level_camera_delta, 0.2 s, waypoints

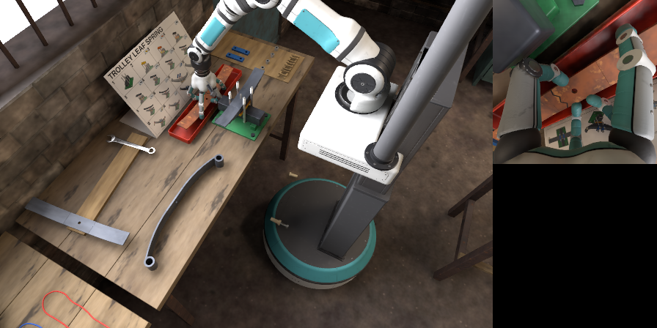R -172 1048 983, 0 100 0, -89 0 46, 42, tips 0 -29 133, 92 -32 144, 14 25 132, -14 25 132, -91 -32 144. Base. Camera 1923, 0 85 53, 100 0 0

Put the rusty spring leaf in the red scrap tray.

R500499500500500500485t500516486i497504502m498488494r503489495l502503502 B500500500
